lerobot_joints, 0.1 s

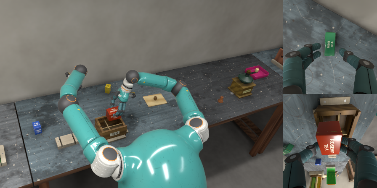R joints 101 45 -51 105 -86 87 82, 458 23 145, 1 38 -93, -100 1 0, 45, tips 0 -31 145, 12 31 147, -12 31 147. L joints 120 42 -95 53 -89 72 -28, 731 183 93, 34 15 -93, 40 -92 0, 44, tips 0 31 145, 12 -29 146, -12 -30 147. Torso joints 411. Base. Camera -531 525 1227, 63 -43 -65, -46 -88 12
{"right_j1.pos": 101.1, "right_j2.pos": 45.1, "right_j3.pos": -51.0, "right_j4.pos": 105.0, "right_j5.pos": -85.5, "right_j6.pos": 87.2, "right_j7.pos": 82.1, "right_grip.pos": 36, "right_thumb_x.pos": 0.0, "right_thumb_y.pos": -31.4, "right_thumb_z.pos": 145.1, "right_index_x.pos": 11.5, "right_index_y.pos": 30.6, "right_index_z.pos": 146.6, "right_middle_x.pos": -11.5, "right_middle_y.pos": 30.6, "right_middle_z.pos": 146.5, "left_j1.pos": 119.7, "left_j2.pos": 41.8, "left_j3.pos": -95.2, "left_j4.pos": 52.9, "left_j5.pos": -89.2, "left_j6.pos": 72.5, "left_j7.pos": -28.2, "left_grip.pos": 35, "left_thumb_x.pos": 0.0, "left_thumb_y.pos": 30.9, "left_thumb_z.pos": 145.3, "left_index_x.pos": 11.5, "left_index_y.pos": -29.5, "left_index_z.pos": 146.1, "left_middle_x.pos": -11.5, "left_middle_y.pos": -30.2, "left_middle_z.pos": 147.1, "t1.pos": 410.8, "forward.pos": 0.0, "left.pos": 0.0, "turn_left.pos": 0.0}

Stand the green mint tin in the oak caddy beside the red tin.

{"right_j1.pos": 101.1, "right_j2.pos": 45.2, "right_j3.pos": -50.9, "right_j4.pos": 105.0, "right_j5.pos": -85.5, "right_j6.pos": 87.2, "right_j7.pos": 82.0, "right_grip.pos": 23, "right_thumb_x.pos": 0.0, "right_thumb_y.pos": -13.4, "right_thumb_z.pos": 140.1, "right_index_x.pos": 11.5, "right_index_y.pos": 15.4, "right_index_z.pos": 142.6, "right_middle_x.pos": -11.5, "right_middle_y.pos": 16.4, "right_middle_z.pos": 143.4, "left_j1.pos": 119.4, "left_j2.pos": 41.7, "left_j3.pos": -95.4, "left_j4.pos": 53.0, "left_j5.pos": -89.6, "left_j6.pos": 71.8, "left_j7.pos": -27.8, "left_grip.pos": 34, "left_thumb_x.pos": 0.0, "left_thumb_y.pos": 31.6, "left_thumb_z.pos": 145.2, "left_index_x.pos": 11.5, "left_index_y.pos": -29.6, "left_index_z.pos": 146.0, "left_middle_x.pos": -11.5, "left_middle_y.pos": -30.1, "left_middle_z.pos": 147.0, "t1.pos": 410.9, "forward.pos": 0.0, "left.pos": 0.0, "turn_left.pos": 0.0}
